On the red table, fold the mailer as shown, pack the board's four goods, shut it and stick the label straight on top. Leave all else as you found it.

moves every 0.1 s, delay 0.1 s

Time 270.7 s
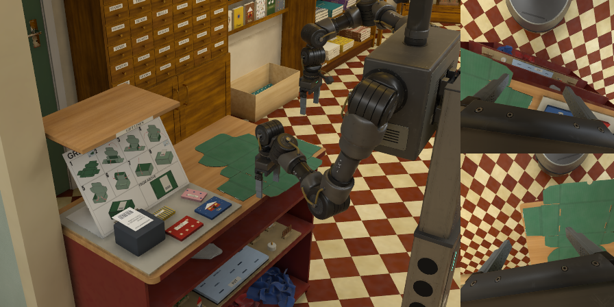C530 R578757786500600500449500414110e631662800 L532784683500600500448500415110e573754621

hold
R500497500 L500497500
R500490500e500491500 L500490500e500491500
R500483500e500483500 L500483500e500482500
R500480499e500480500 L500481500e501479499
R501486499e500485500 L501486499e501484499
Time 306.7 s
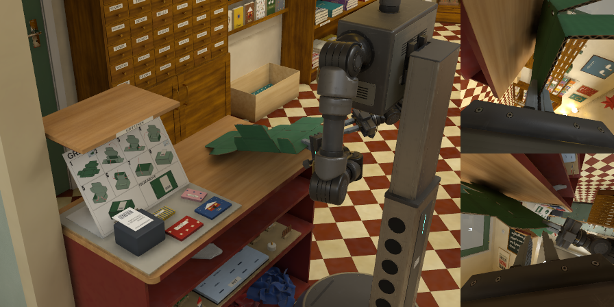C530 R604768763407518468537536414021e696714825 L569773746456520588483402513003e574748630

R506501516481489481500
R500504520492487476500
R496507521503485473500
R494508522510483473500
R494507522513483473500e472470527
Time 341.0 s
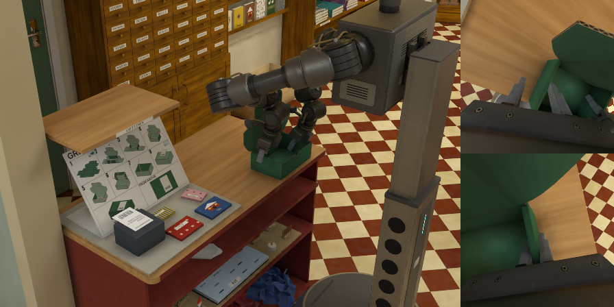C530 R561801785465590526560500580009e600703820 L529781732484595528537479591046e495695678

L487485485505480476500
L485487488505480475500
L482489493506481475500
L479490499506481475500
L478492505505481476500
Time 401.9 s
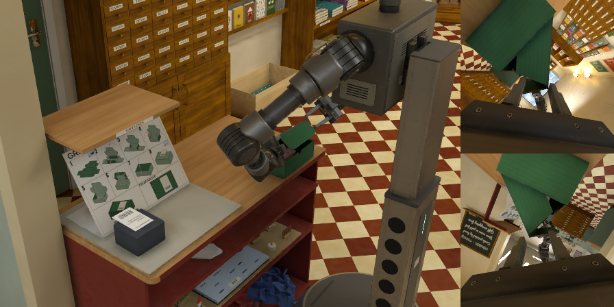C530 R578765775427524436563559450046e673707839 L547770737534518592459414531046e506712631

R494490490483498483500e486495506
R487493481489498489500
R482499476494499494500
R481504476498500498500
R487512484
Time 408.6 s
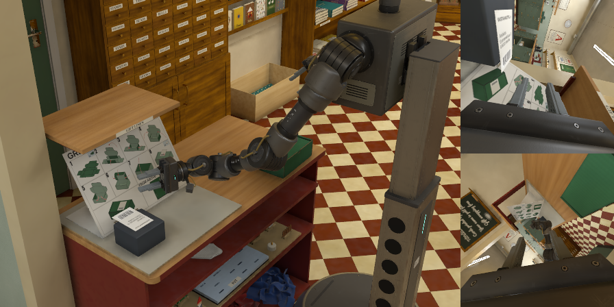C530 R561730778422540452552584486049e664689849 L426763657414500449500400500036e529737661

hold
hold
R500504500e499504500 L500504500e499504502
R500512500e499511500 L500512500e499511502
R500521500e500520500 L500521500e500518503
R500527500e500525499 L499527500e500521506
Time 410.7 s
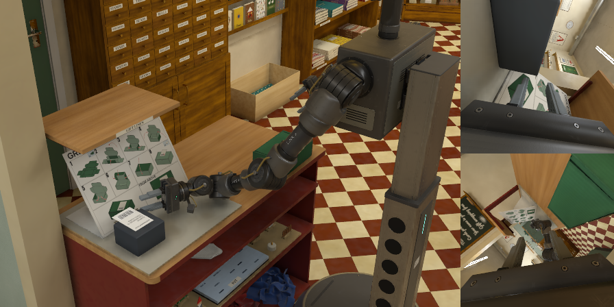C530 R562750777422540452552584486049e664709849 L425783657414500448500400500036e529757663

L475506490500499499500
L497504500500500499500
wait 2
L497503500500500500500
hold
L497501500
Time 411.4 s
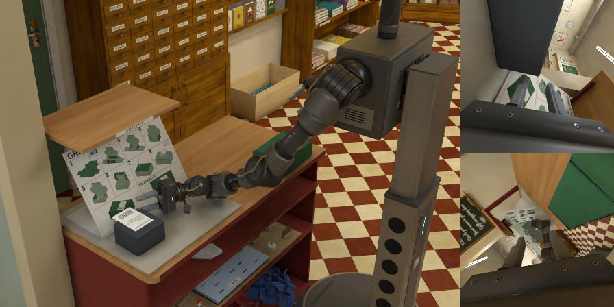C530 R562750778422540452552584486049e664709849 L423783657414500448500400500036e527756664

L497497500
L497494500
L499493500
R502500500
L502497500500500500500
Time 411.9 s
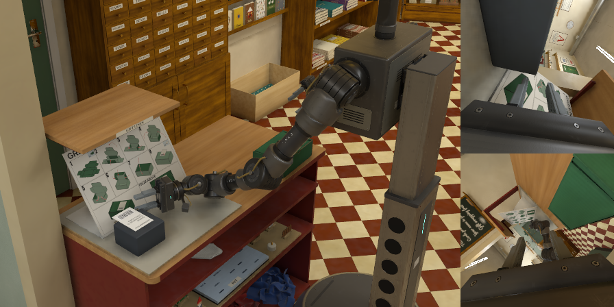C530 R560750778422540452552584486049e664709849 L422781657415500448500400500036e527756662

hold
hold
L500495500
L502489501
L503487501
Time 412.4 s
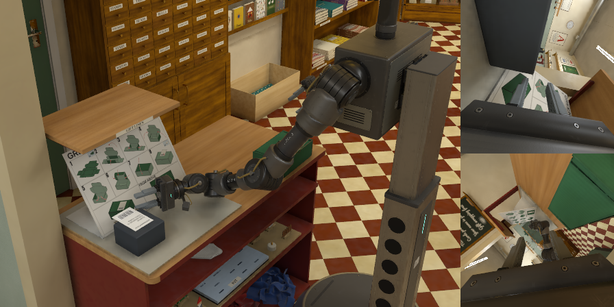C530 R561750778422540452552584486049e664709849 L422780657415500448500400500036e527756661

L503489501
L501493500
hold
hold
hold
Le497498498
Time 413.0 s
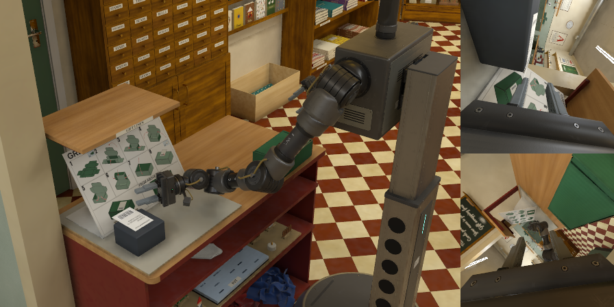C530 R561750778422540452552584486049e664709849 L423776657415500448500400500036e527757658

Le492495494
Le489493491
Le487491491
Le487491492
Le487490492
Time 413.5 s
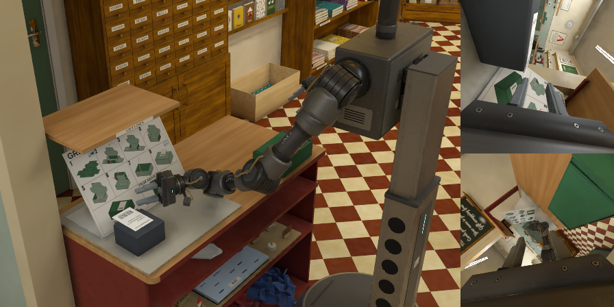C530 R561750778422540452552584486049e664709849 L423776657414500448500400500036e524754656

Le488490493
Le488490494
Le488490494
Le489490495
hold
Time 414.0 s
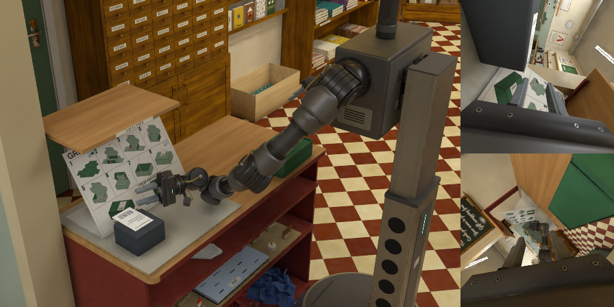C530 R561750778422540452552584486049e664709849 L423776657415500448500400500036e518749652

hold
hold
L497509497503500495500
L495518495506499490500
L490519491
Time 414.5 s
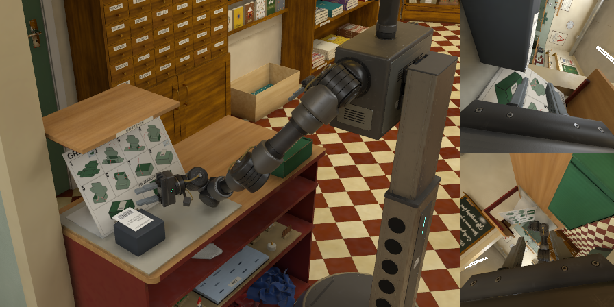C530 R561750778422540452552584486049e664709849 L423777657415503448498400499036e516748651

L486513490
L483507489499500501500
R500500500 L483503491498500502500
L485501492498501503500
L486500492498501503500
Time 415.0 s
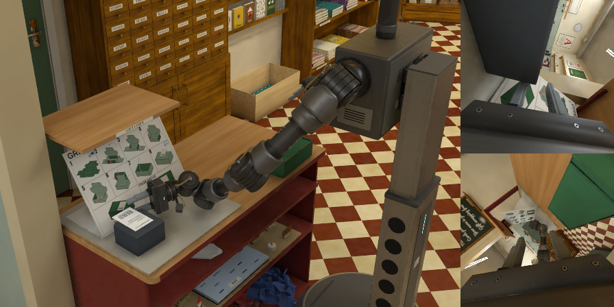C530 R561750778422540452552584486049e664709849 L416783652416508447493400496036e515747651

L491500494499500502500
hold
hold
hold
hold
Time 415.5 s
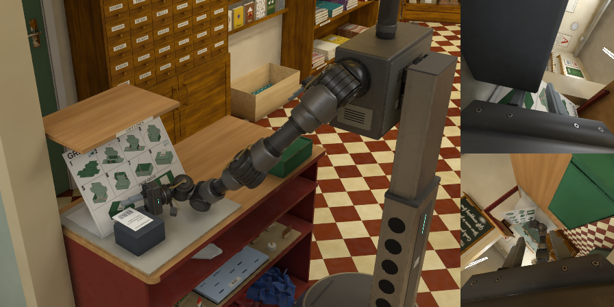C530 R561750778422540452552584486049e664709849 L412783650415505447496400498036e515747655

hold
hold
hold
L501499499
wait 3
L499500501500500500464
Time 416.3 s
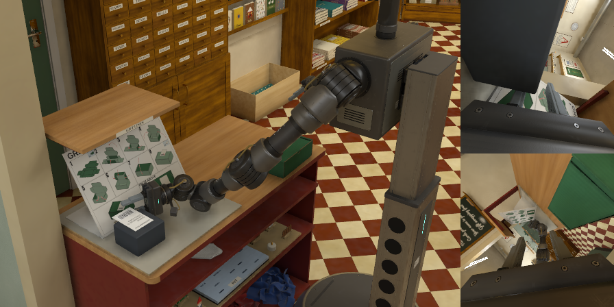C530 R561750778422540452552584486049e664709849 L413783649415505447496400498036e515747654

hold
L499500501
hold
hold
L500500500
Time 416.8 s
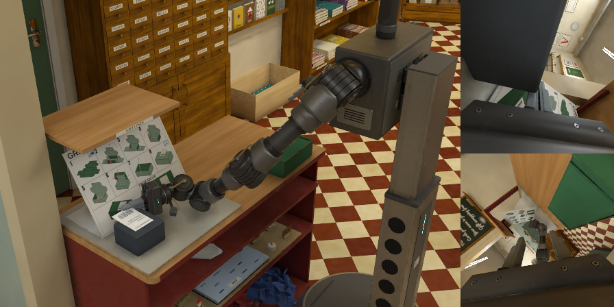C530 R561750778422540452552584486049e664709849 L412783650415505447495400498000e515747655

hold
hold
L499493501
L498486502
L497481504
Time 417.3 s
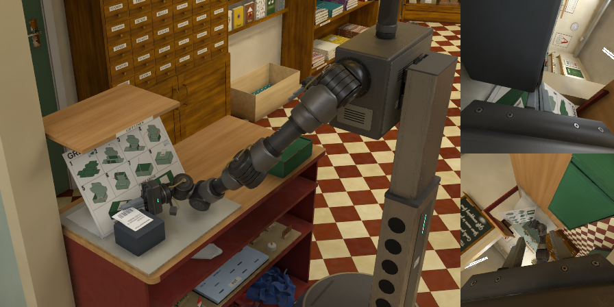C530 R561750778422540452552584486049e664709849 L412781650415505447496400498000e514746654

L496479503
L496475503e490489486
L496472503
L497474502
L497478502
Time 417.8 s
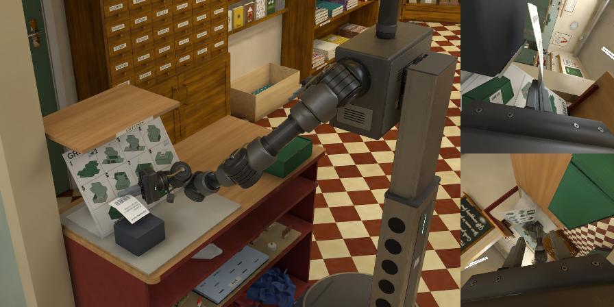C530 R561750778422540452552584486049e664709849 L410770652415505447495400497000e510742648

L498486502
hold
hold
hold
hold
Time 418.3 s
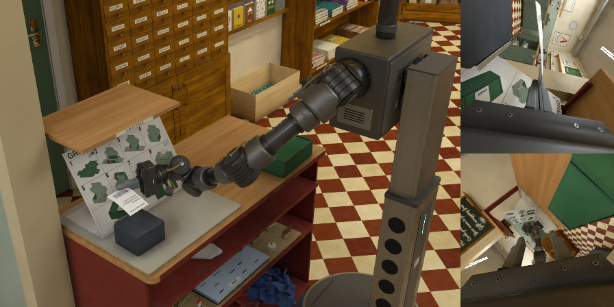C530 R561750778422540452552584486049e664709849 L409765652415505447495400498000e509740646

R500499500500500500479 L508497504500507501500
L518494510500516501500
L528490514500524500500
R501498499 L534487518500529500500
L540487523500531500500
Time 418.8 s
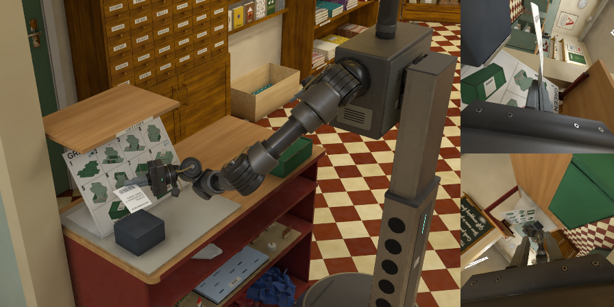C530 R561750778422540452552584486028e664709849 L417762657405505468495400498000e511738632

L543488528500532500500e511477444
R500500501 L545490536501530500500
L547491542501529500500
L546492544501526499500
L546492545502526499500
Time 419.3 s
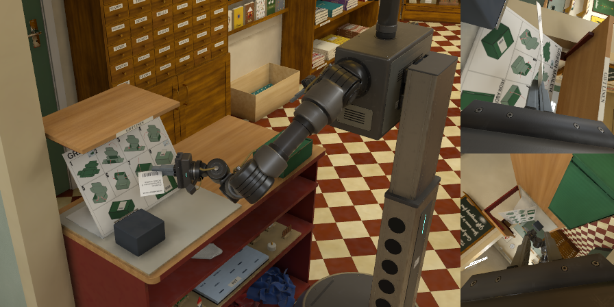C530 R561750778422540452552584486028e664709849 L438757673402506517494400500000e516728608

L547493545502525499500
L547493545502525499500e498487491
L548493545502525499500
L548493544502526498500
R500500500 L549495543502526497500
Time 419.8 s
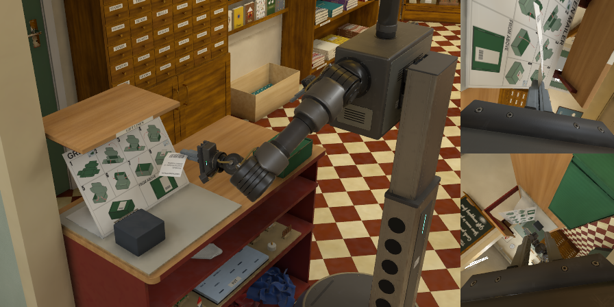C530 R561750778422540452552584486028e664709849 L461754696417507556492400500000e516723602

L550495543503526497500
L552496543504525496500
L552497543504525495500
L552498542504526494500e491497509
L553498541504526493500e489498512
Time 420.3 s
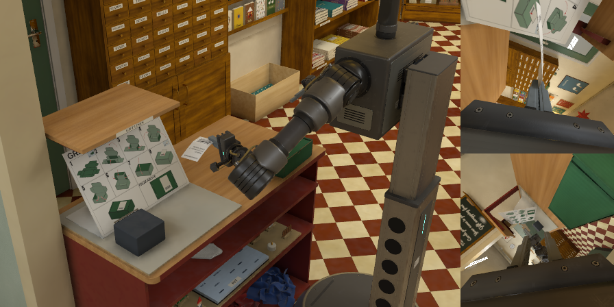C530 R561750778422540452552584486028e664709849 L485752717448507585485401499000e515721602

L553499539505525492500
L553500538505525491500
L554501538505526490500
L553501537505525490500
L554501537505525490500
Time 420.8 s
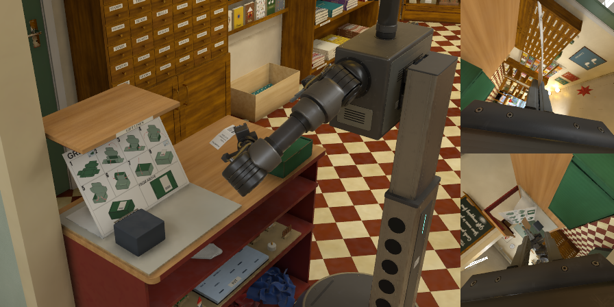C530 R561750778422540452552584486028e664709849 L511752736488504599470405500000e511723609

L554501537505525489500e490514537
L554501536505525489500
L553501535505525489500
L553501534505525489500
L550500531504523490500
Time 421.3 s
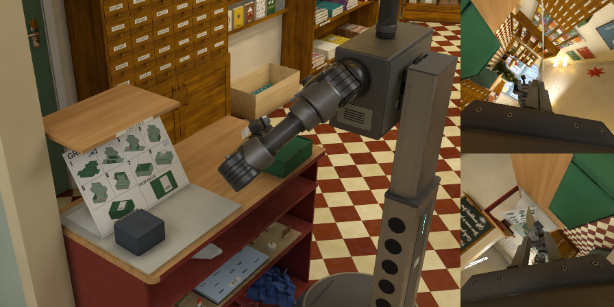C530 R561750778422540452552584486028e664709849 L537752755529492595454411507000e507732628

L541500526504519492500
L530500518503514494500
L516500509501508497500
L506500503500503499500
hold
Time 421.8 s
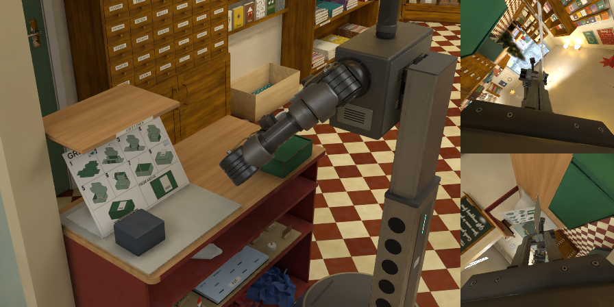C530 R561750778422540452552584485028e664709849 L552752765550483585448416515000e508739646

hold
hold
hold
R492503495
R485507490
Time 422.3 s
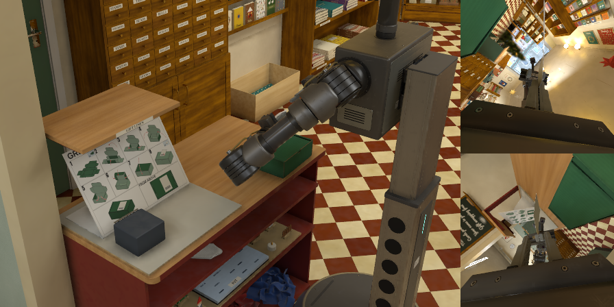C530 R561750778422540452552584486028e664709849 L552752765550483585448416515000e508739646

R481509487
R482509489500500499500
R485507491
R488506493
R493504495
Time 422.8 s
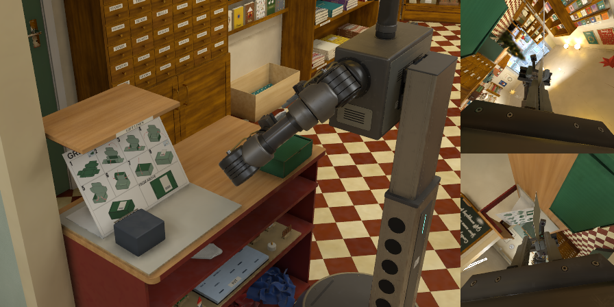C530 R552754772422541452553584486028e654714847 L552753765550483585447416515000e507738646

hold
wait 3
R500500500500500500472
hold
R500500500
hold
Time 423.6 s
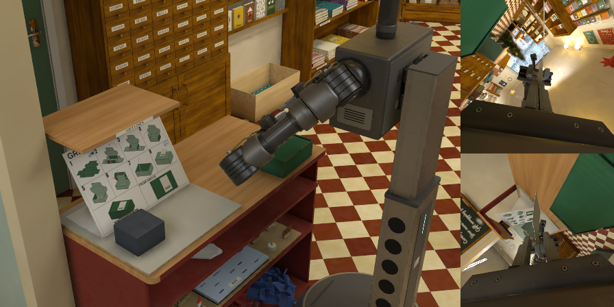C530 R551755771422541452553584486017e652716847 L552752765550483585448416515000e508738646

hold
hold
hold
hold
L500499500500500500524
hold
